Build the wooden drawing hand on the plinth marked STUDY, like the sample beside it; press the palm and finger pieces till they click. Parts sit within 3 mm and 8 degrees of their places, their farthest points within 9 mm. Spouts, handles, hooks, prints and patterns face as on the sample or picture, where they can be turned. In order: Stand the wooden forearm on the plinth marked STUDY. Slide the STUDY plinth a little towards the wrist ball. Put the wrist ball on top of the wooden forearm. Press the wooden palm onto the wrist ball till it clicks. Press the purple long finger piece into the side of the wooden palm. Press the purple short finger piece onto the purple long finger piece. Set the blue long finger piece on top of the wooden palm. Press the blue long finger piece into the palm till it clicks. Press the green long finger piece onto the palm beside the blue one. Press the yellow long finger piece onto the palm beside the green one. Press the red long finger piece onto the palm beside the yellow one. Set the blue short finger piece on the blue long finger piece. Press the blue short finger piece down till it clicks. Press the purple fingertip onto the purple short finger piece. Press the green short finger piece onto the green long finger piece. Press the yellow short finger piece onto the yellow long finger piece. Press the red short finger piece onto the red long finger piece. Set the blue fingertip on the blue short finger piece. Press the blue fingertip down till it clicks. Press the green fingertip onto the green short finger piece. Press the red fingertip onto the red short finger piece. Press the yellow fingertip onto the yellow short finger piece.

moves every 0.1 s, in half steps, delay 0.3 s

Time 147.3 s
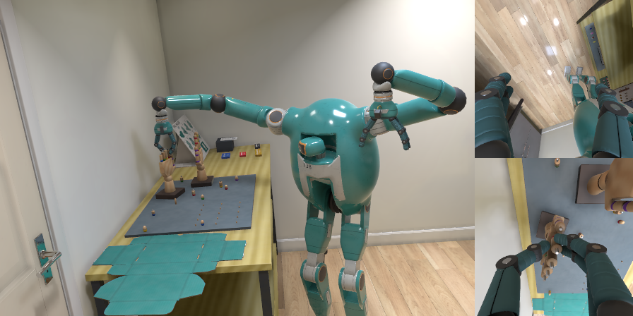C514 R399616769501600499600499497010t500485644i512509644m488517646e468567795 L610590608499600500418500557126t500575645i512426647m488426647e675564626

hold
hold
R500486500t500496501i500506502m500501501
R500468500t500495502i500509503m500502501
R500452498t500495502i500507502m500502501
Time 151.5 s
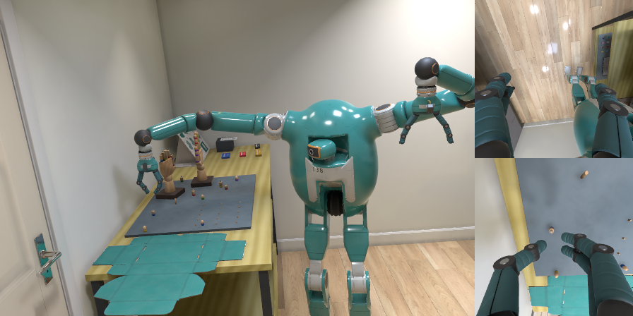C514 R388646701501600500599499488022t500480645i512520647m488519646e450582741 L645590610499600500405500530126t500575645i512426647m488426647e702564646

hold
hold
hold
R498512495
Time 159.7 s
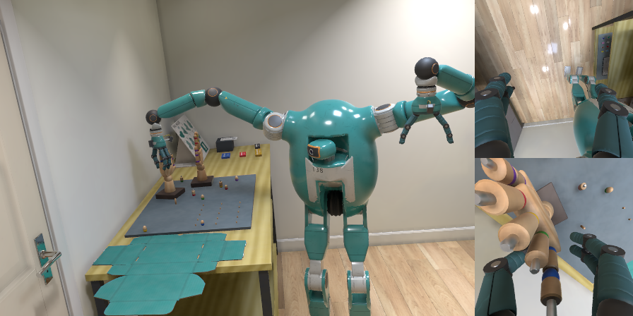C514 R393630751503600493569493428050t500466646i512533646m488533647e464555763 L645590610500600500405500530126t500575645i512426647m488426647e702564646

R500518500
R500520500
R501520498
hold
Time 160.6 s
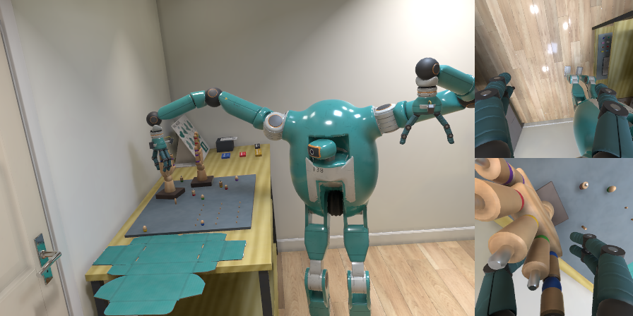C514 R393631751503600493568493427050t500466646i512533646m488533647e464555763 L646591610499600500405499530126t500575645i512426647m488426647e702565646

R480420460
R468442427502500501500
R473462408
R490468401
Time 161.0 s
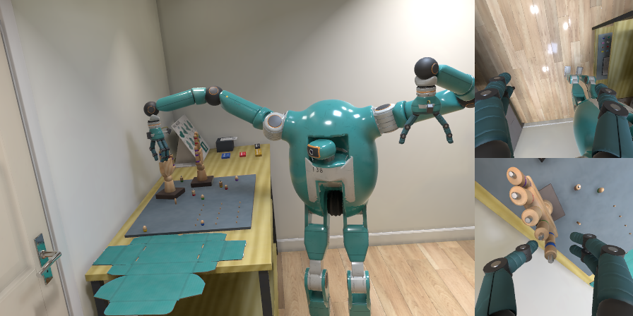C514 R392614750503600492569492428050t500466646i512533646m488533647e464555761 L646590610499600500405500530126t500575645i512426647m488426647e702564646

R520472404
R545476413
R564478427
R573486445497500501500e540448532
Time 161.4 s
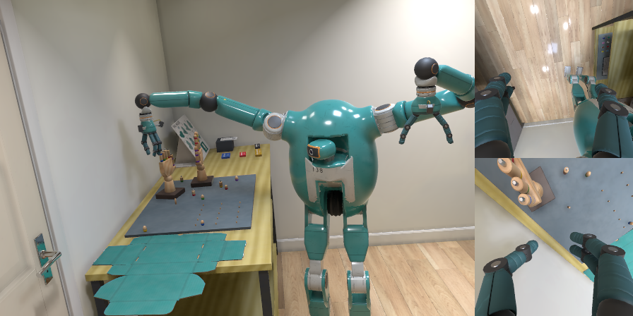C514 R388605730503600493569493428050t500466646i512533646m488533647e459559753 L645590610500600500405500530126t500575645i512426647m488426647e702564646

R567494467
R549498483
R526498493
hold
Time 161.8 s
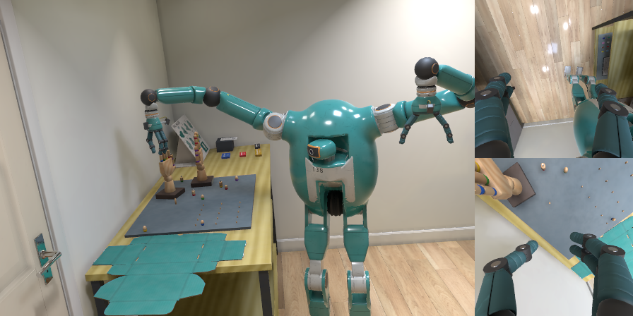C514 R402601716502600493569493428050t500466646i512533646m488533647e466550759 L645590610500600500405500530126t500575645i512426647m488426647e702565646

hold
hold
B499500499
B492498489
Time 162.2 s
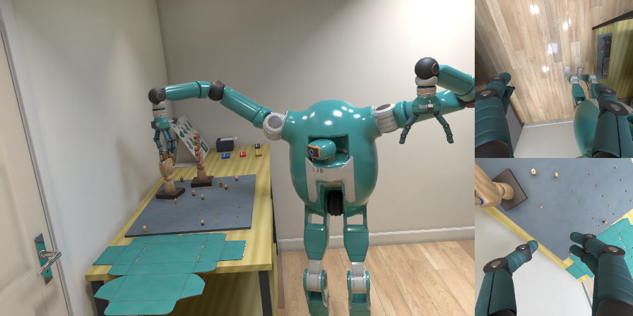C514 R407601715502600492569493428050t500466646i512533646m488533647e468548761 L645590610500600500405500530126t500575645i512426647m488426647e702565646

B481494472
B468491455
B460489445
B458489443
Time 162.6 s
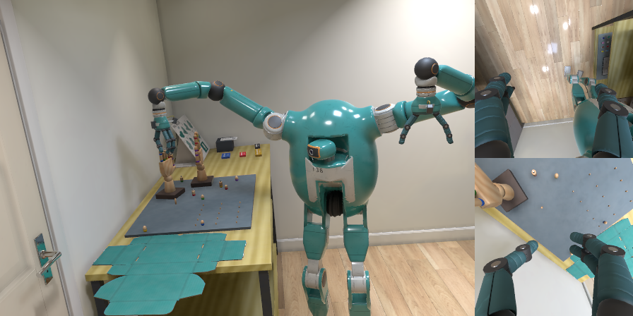C514 R407601720503600493567493426050t500466646i512533646m488533647e469548769 L643591609499600500405499532126t500575645i512426647m488426647e699565646

B464490449
R502500492 B474493463
B487496481
B493496488
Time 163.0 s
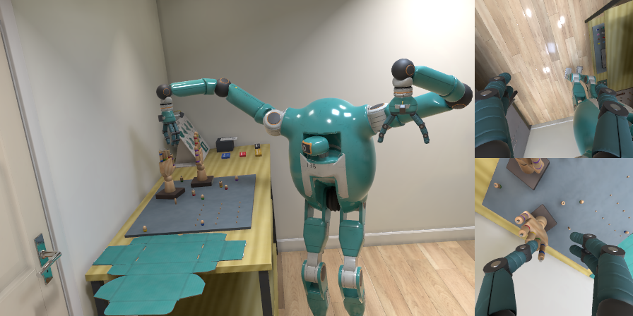C514 R410601768501600492554492417050t500466646i512533646m488533647e480548805 L626590622500600500411500547126t500575645i512426647m488426647e687564647

B487492478
B475486460
B465481446
B462479441
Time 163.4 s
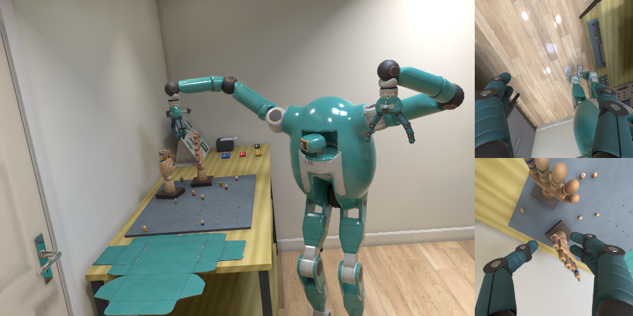C514 R413601785501600492549493413050t500466646i512533646m488533647e484548818 L619591625500600500415500552126t500575645i512426647m488426647e681565647

B464481445
B473485458
B485492476
hold
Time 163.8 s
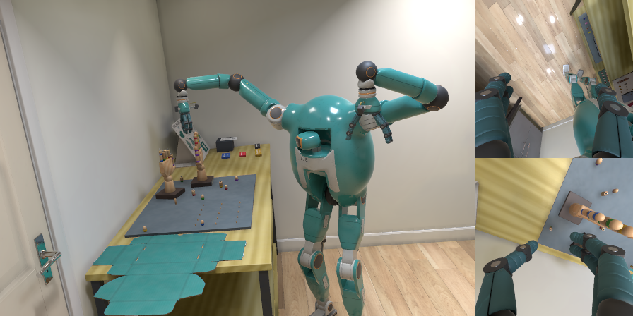C514 R422601831499600491535492406050t500466646i512533646m488533647e499548852 L600590640499600500424500565126t500575645i512426647m488426647e665564651

hold
hold
hold
hold
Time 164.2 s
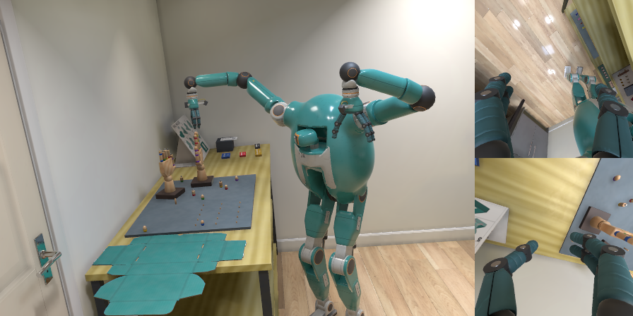C514 R428601847499600491529492405050t500466646i512533646m488533647e503548860 L594590646500600500428500570126t500575645i512426647m488426647e661565652

hold
hold
hold
R512512486500496500500t500509500i500492500m500491500 L500500500
